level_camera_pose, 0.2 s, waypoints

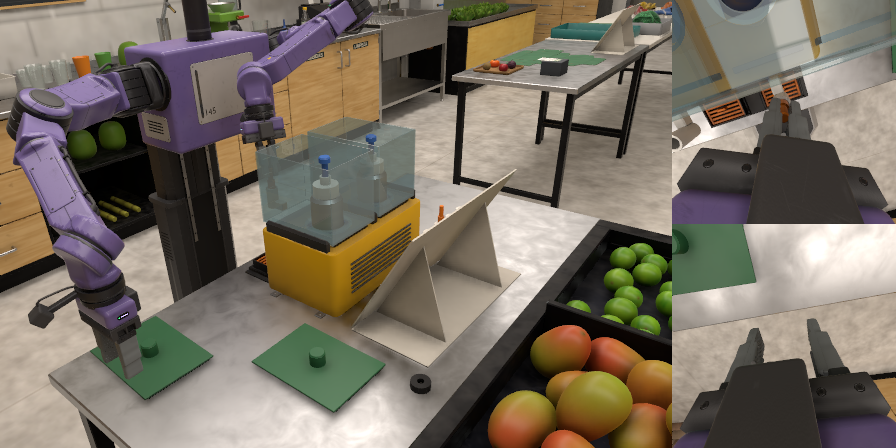R -370 572 681, 0 100 0, 77 -1 -63, 54. L -177 461 1207, 11 95 -28, -93 0 -37, 10. Base. Camera 718, -2 45 89, 100 4 0
R407643420500600500577499437054 L456615552511595472407500463010 B500500500

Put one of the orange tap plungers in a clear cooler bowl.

R408643420501600499577498437054 L456618552511595472407500464000 B499500500
